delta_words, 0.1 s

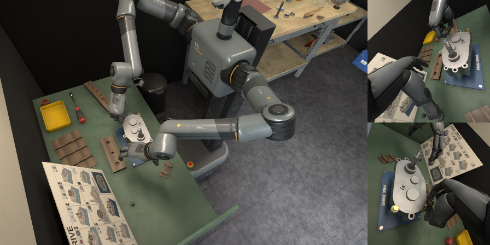R -199 848 597, -3 100 9, -16 9 -98, 0, tips 17 36 107, 24 52 108, 6 44 68, -13 41 60. L -89 828 390, 0 100 1, 95 0 -32, 96, tips 17 22 117, 30 -115 118, 6 -116 119, -19 -116 116. Base. Camera 1807, 8 82 57, 99 -10 0

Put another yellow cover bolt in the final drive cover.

R down 1 tipnear 2 open 1t502503499i500498499m500500500r500500500 L right 0t500500500i501499500m500501500r500501500 B500500500
